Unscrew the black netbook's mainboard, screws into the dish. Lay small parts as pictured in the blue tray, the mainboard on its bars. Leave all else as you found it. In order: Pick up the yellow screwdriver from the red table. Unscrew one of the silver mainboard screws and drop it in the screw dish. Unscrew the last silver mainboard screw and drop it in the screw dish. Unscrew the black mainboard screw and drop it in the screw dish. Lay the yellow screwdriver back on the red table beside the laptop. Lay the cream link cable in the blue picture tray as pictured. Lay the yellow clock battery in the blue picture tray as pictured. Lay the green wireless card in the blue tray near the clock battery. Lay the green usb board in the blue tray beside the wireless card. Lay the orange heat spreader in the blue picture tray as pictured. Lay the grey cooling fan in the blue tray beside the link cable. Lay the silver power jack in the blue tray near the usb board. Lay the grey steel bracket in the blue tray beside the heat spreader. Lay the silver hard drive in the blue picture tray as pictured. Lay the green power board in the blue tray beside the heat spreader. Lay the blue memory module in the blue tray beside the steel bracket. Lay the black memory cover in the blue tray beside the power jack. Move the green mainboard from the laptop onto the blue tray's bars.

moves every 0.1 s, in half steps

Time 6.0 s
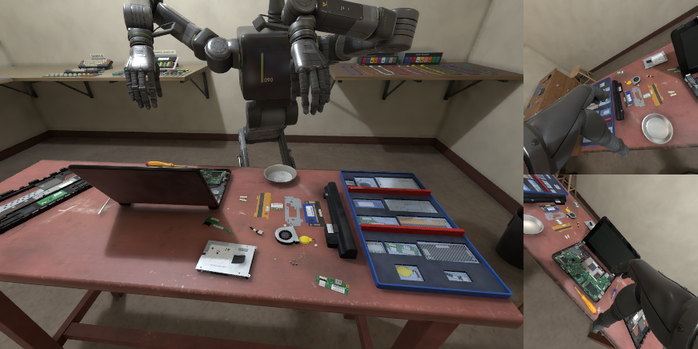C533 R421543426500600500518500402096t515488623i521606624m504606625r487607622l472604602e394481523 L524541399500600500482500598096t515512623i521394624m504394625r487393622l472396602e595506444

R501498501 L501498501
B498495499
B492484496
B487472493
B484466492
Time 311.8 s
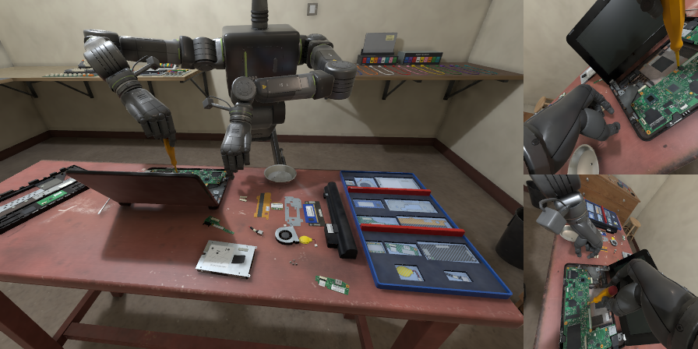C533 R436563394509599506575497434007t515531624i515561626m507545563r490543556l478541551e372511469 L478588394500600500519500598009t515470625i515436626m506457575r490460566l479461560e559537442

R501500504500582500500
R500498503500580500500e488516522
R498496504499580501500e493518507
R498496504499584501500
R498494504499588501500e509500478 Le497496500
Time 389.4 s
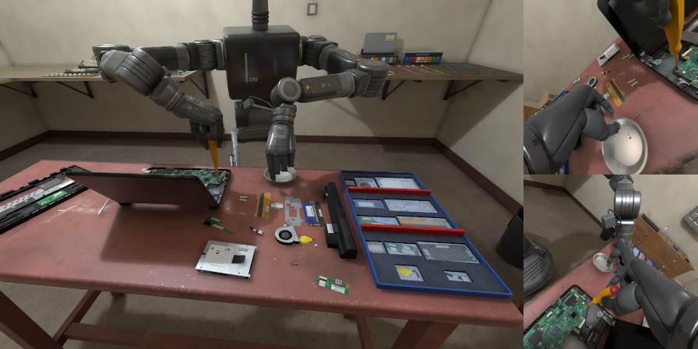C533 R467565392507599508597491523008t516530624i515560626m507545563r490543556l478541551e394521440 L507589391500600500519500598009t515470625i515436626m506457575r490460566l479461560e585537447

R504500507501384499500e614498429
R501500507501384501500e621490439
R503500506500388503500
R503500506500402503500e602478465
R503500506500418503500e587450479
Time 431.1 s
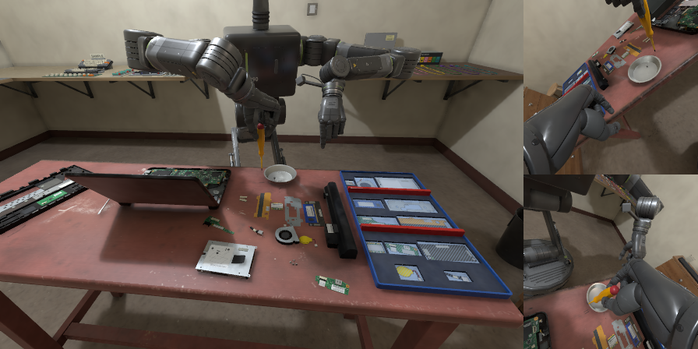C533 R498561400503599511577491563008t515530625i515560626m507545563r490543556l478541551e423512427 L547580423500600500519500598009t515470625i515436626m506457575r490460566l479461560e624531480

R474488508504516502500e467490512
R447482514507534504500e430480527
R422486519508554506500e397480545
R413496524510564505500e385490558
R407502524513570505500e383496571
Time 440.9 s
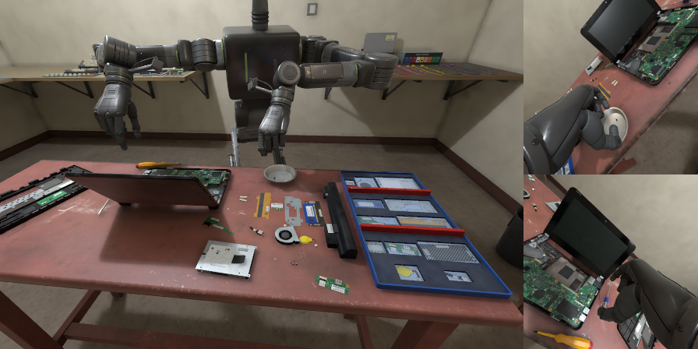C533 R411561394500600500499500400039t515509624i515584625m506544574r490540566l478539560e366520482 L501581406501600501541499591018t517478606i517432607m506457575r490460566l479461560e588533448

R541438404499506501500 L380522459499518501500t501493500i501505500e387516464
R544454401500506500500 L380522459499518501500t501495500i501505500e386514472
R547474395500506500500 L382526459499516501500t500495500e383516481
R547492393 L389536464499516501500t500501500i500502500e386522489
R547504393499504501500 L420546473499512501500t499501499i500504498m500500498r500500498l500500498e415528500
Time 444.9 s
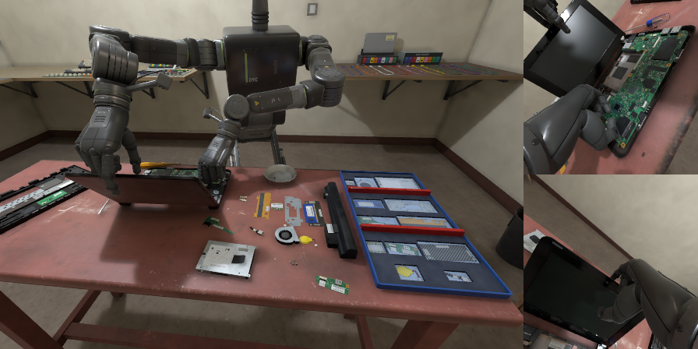C533 R430564350500600500492500400039t515509624i515584625m506544574r490540566l478539560e392510443 L463598396499600500557501582001t518465606i518441607m506457574r490460566l479461560e552542442

R501490510499502501500 Li499497503
R502488511
R502490511
R502490511
R502490511
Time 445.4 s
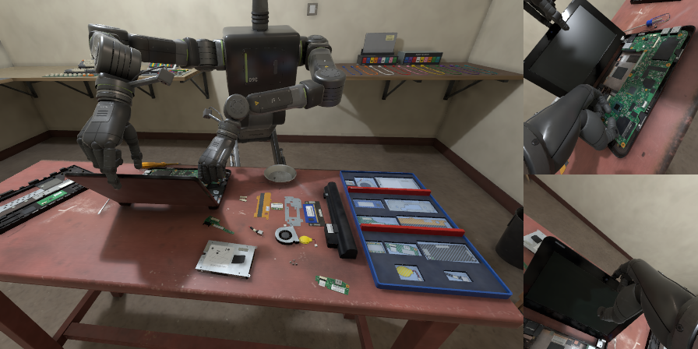C533 R430562352500600500491500400039t515509624i515584625m506544574r490540566l478539560e391509444 L463598396499600500557501582001t518465606i518441607m506457574r490460566l479461560e552542442

R502490511
R502490511 Lt500501501i499496503
R502490511
R502490511
R502490514i500497500
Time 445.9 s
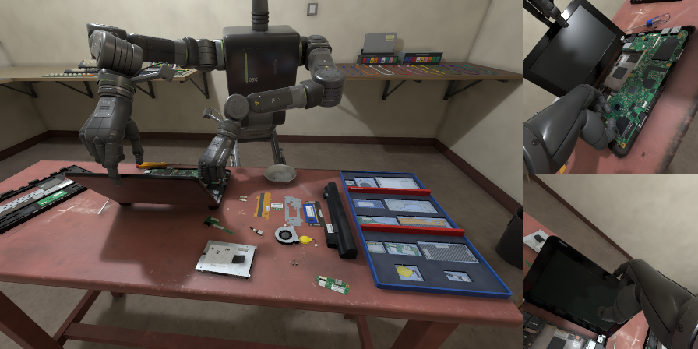C533 R430560355500600500491500400041t515509624i515589625m506544574r490540566l478539560e389508446 L462598396499600500557501582001t518465606i518441607m506457574r490460566l479461560e552542442

R504488516i500495500
R504488516i500493500
R504488516i501491501
R504490516i501489501 Li499495504
R505492514i501488501
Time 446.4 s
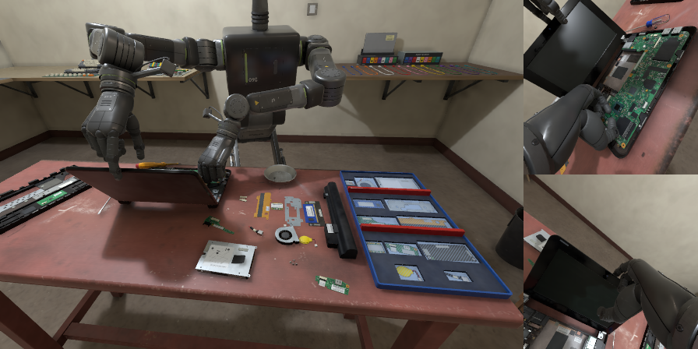C533 R430559357500600500491500400042t515509624i515590625m506544574r490540566l478539560e388508448 L462598396499600500557501582001t518466606i518441607m506457574r490460566l479461560e552542442

R505494511i501487500 Li498494504
Ri501487500
Ri501486500
hold
Ri501487500 Lt499501501
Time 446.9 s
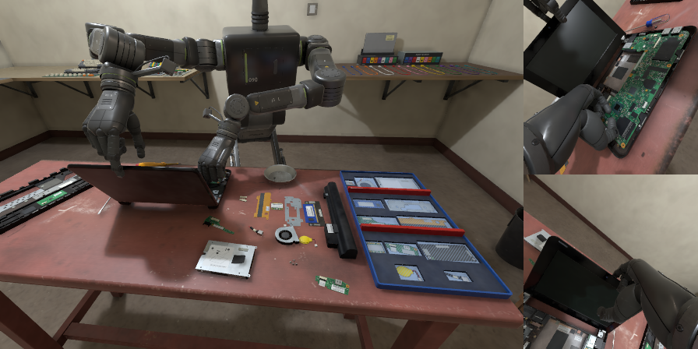C533 R430558358500600500491500400040t515509624i515585625m506544574r490540566l478539560e387508448 L462598396499600500557501582001t518465606i518441607m506457574r490460566l479461560e552542442

Li498493504
hold
Ri501489500
hold
R504494499 Lt500502500
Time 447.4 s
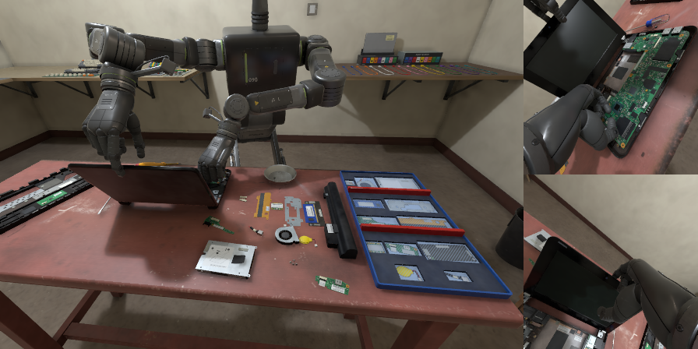C533 R430558358500600500491500400039t515510624i515583625m506544574r490540566l478539560e387508448 L462598396499600500557501582002t517465607i518441608m506457574r490460566l479461560e552542442

R505488490 Li498493504
R505470487 L504502502
R504442493i502495500 L504492502t501500500
R503436500i501497500 L504474502t500499500
R503462506i500502500 L503454503
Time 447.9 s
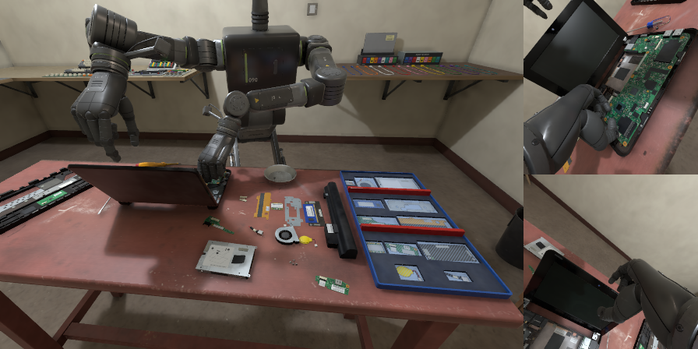C533 R430549356500600500491500400035t515510624i516575626m506544574r490540566l478539560e389505447 L463595396500600500557500582006t518466606i517434611m506457574r490460566l479461560e552541442

Ri499507500 L501452501t500499500i500503499
R501498501i499508500 L501472501i501505497e497480497
Li501505497
R501498501 Li501504497
L501498501
hold
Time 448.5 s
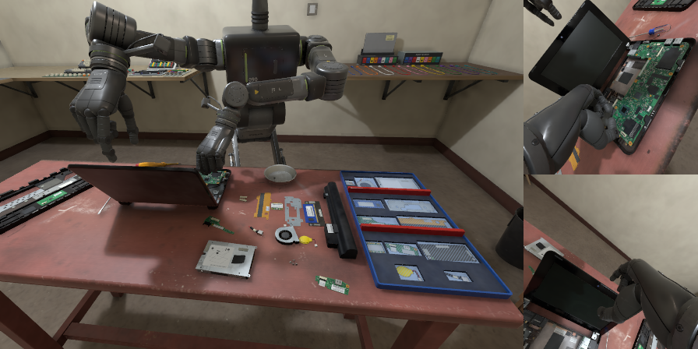C533 R430549356500600500491500400039t515510624i515584626m506544574r490540566l478539560e389505447 L463590396500600500557500582002t518466606i518440608m506457574r490460566l479461560e552537442

hold
hold
L516478491503490506500t500507500i499493500
L535464473507478510500t500510501i499490500
L562478450509466516500
L580510436509458522500t499505500
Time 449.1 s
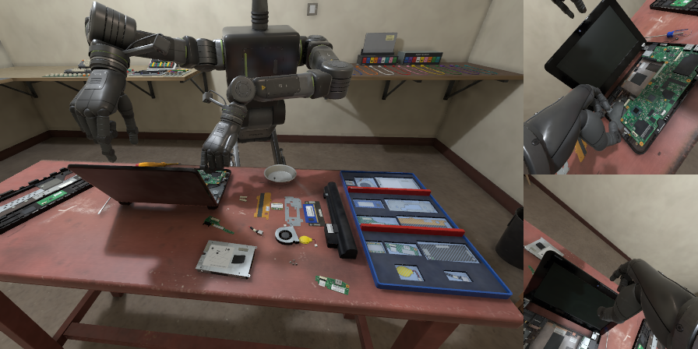C533 R430549356500600500491500400039t515510624i515584626m506544574r490540566l478539560e389505447 L469586390493600504545500589015t517474607i517432608m506457574r490460566l479461560e557537442

L590534429509452524500
L584544435506452524500e542536513
L557550458504464519500e524532511
L532548478501478510500
L513532493
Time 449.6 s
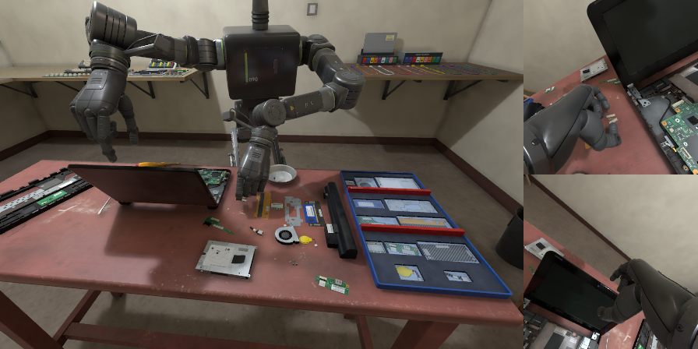C533 R430549356500600500491500400039t515510624i515584626m506544574r490540566l478539560e389505447 L485597377475597504513499599017t517476607i517430608m506457574r490460566l479461560e566545444

L504510499499498501500
hold
hold
hold
L501504501
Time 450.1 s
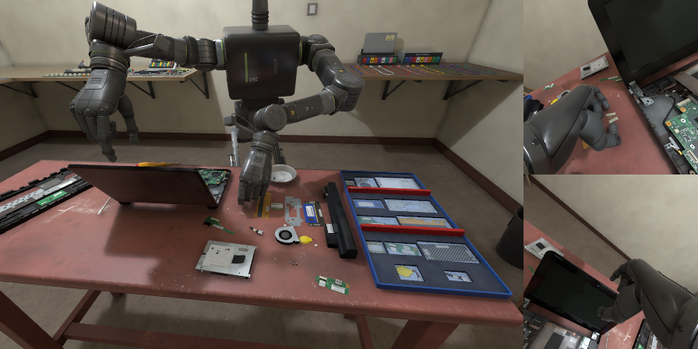C533 R430549356500600500491500400039t515510624i515584626m506544574r490540566l478539560e389505447 L485599376474597503512500599017t517476607i517430608m506457574r490460566l479461560e566546445

L503510500501500499500
L503512500
L501506501
hold
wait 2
L501500501t501495500i500505500
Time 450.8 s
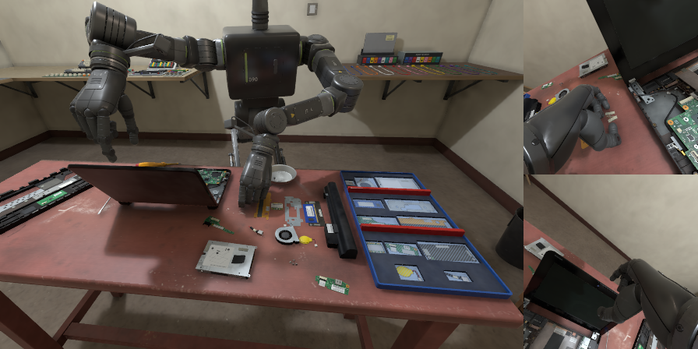C533 R430549356500600500491500400039t515510624i515584626m506544574r490540566l478539560e389505447 L485601376475597504512499599017t517475606i517430608m506457574r490460566l479461560e566547445

hold
hold
Li500505500
hold
Lt500499500i501505500
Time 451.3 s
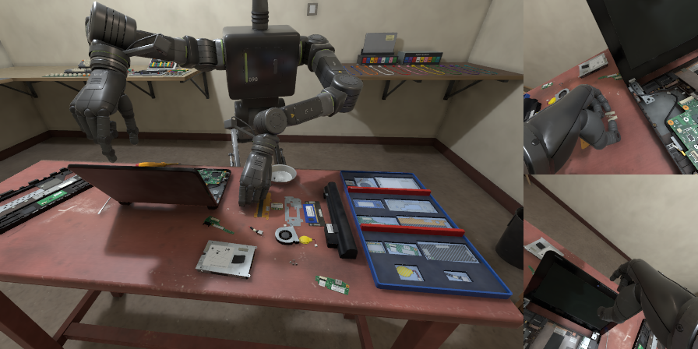C533 R430549356500600500491500400039t515510624i515584626m506544574r490540566l478539560e389505447 L485601376475597504512499599009t518471606i518437608m506457574r490460566l479461560e566547445

Lt500498500i501505500
Lt500497500i501505500
Lt500499500i499500500
Lt500498499i500502499m500500499r500500499l500500499
Lt500497498i500503498m500500497r500500497l500500497
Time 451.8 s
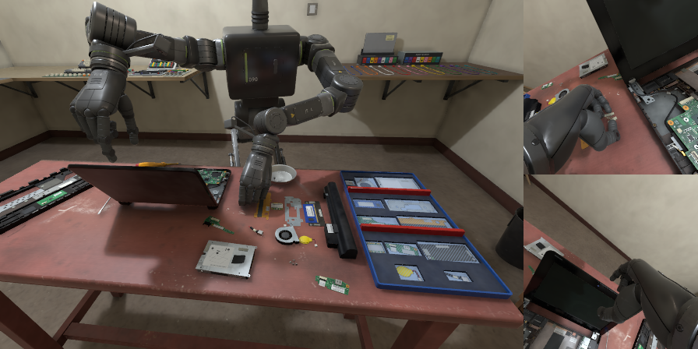C533 R430549356500600500491500400039t515510624i515584626m506544574r490540566l478539560e389505447 L485601376475597504512499599007t518470606i518439608m506457574r490460566l479461560e566547445

Ll501500497
Lt500496498i501505498m500500497r500500497
Lm500500497r500500497l501499498
hold
Lm500500497r500500497l500500498
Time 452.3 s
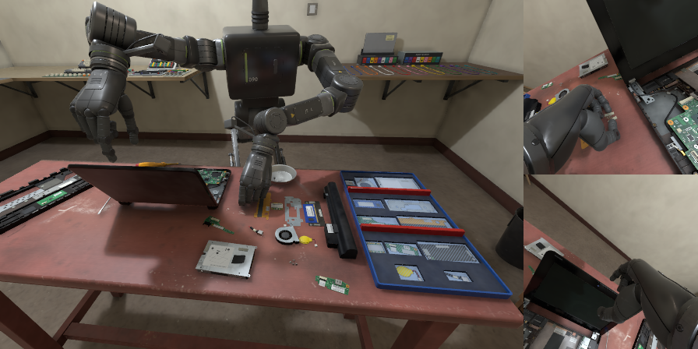C533 R430549356500600500491500400039t515510624i515584626m506544574r490540566l478539560e389505447 L485601376475597504512499599006t518469607i518439608m506457569r490460561l479460555e566547445

Lm500500497r500500497l500500498
hold
Rt500497500i500504500 Lm500500497r500499498l500499498
Rt500491501i500511500
Rt500484500i500517499
